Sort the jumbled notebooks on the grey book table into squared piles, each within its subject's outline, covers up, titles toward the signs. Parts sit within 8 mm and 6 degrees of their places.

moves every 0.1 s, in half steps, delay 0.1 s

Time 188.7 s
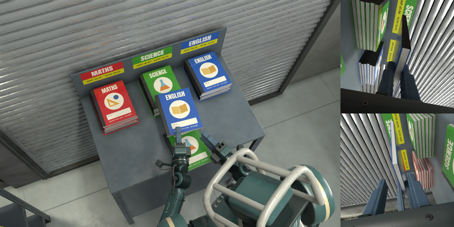C564 R536818380433497574498600502036e639833305 L514819386495501600500400501012e493835262

R461502546 L502498500502500500500
R468500540500500500464
R476500526
R486500516
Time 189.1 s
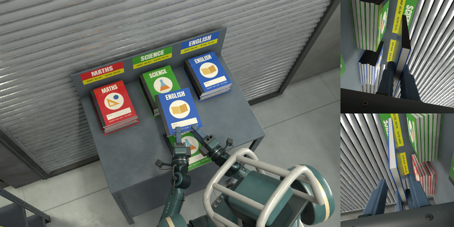C564 R527818388434499575500600502033e629835315 L514820387495501600500400501012e493835262

R494500508
hold
hold
hold
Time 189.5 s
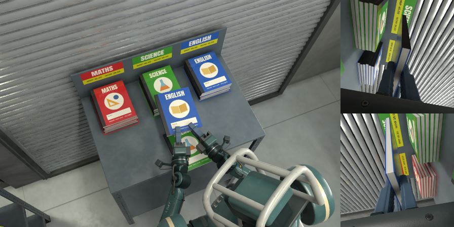C564 R525818390434499575500600501012e627835317 L513819387494500600500400500012e494835262

hold
L502500498500500500528
R500500500 L500500496
R500500502 L498500492
R500498504 L500500484
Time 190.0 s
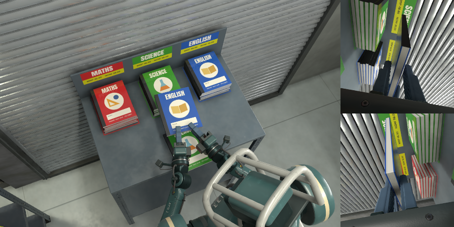C564 R525818390434499575500600501012e627835317 L514819386494500600500400500027e494836262

R500496512 L502500468e494498470
R502496522500502500500 L503504450498500502490
R512492542494514496500 L503514432496504512500
R525486558488524490500 L503524420492510524500
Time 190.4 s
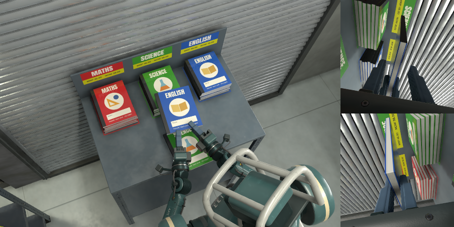C564 R525818393434500576501600501012e627835320 L514819380494501600501400501040e493835256

R537480574480528484500 L503536412488516534500
R547476585476526480500 L505542410486518540500
R553474591472516478500 L505544412486520542500
R559474595472504480500 L505544416486522542500
